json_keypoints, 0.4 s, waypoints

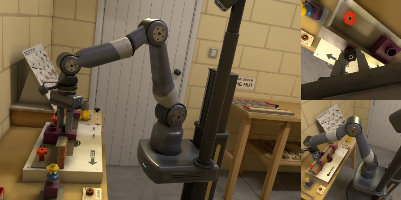R 510 109 162, 0 0 -100, 69 -72 0, 27. Base. Camera 540 1042 542, -33 -91 -26, -94 30 15
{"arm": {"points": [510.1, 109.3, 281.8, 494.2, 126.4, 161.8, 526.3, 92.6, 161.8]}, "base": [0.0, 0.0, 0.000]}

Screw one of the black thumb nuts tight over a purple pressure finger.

{"arm": {"points": [509.6, 107.5, 281.8, 496.3, 135.3, 161.8, 523.1, 79.8, 161.8]}, "base": [0.4, 0.1, 0.000]}
